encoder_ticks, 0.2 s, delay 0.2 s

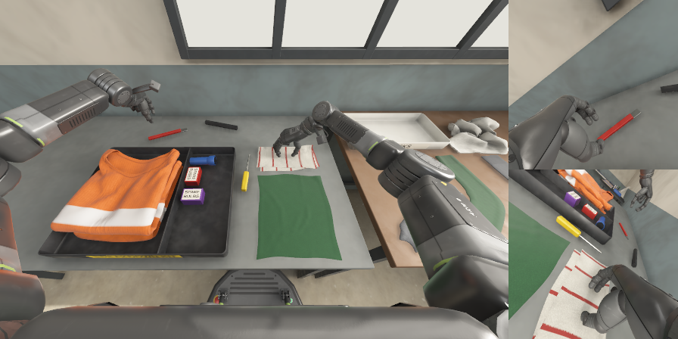R joints 71 26 -72 53 104 -68 -68, 586 -136 19, 0 0 -100, 10 99 0, 44, tips 15 18 124, 24 76 125, 6 77 125, -10 41 66, -21 39 60. L joints 90 51 -91 71 55 -54 52, 667 412 151, 14 4 -99, -93 -33 -14, 34, tips 15 -22 124, 24 -71 125, 6 -71 125, -10 -41 66, -22 -39 59. Torso joints 279. Base. Head 0 50. Camera 95 1 560, 60 0 -80, 0 -100 0
2855,2346,1233,2653,3226,1278,1275,44,15,18,124,24,76,125,6,77,125,-10,41,66,-21,39,60,3076,2632,1018,2860,2679,1431,2638,34,15,-22,124,24,-71,125,6,-71,125,-10,-41,66,-22,-39,59,279,0,0,2048,2049,2618

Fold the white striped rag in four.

2853,2347,1234,2652,3225,1279,1272,44,15,18,124,24,76,125,6,77,125,-10,41,65,-21,39,60,3076,2632,1018,2860,2679,1431,2638,34,15,-22,124,24,-72,125,6,-72,125,-10,-40,66,-22,-39,59,279,0,0,2048,2050,2618
